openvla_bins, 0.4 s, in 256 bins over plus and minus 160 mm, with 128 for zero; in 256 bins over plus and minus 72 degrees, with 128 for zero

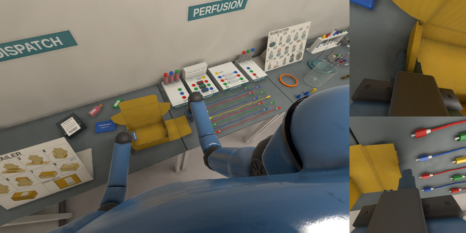R 108 23 960, 0 51 86, 94 -28 17, 0. L -278 131 932, -14 10 98, 95 -28 17, 14. Base. Camera 1668, 0 -52 -86

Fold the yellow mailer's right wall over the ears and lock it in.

127 131 134 128 128 129 1 128 128 128 128 128 128 12 128 128 128
